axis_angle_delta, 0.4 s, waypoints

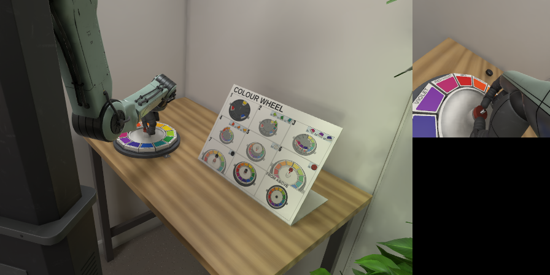R 580 67 42, 3 3 -100, 76 65 4, 10, tips 23 36 128, 24 76 131, 8 54 75, -14 52 68. Base. Camera -436 -395 615, 86 19 -47, 24 -97 5

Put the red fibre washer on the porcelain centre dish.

position: 0.1 0.0 -0.1; rotation: -0.60 0.78 -0.17 0.1; gripper: 0.9; index: 0.0 0.0 0.0; middle: 0.0 -0.1 0.1; ring: 0.0 -0.1 0.0
